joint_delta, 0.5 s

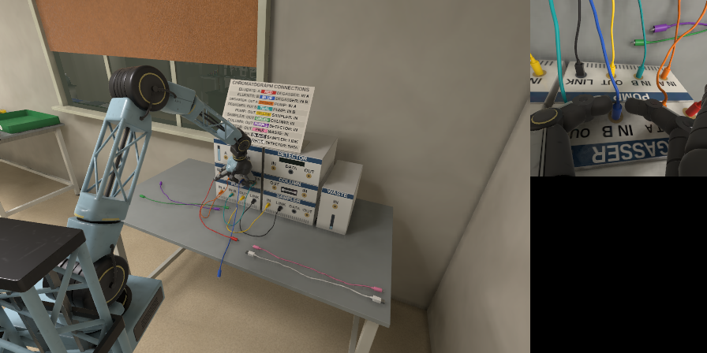R joints 7 29 -17 100 32 39 -122, 782 -209 154, 36 7 -93, 17 98 14, 16, tips 0 -20 158, 30 120 161, 0 18 160, -30 122 160. Torso joints 394. Base. Camera -341 -492 774, 88 13 -45, 16 -99 4

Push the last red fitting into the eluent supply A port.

R491465492527482508512502t500498500i500505496m500501500r500504496 B500500500
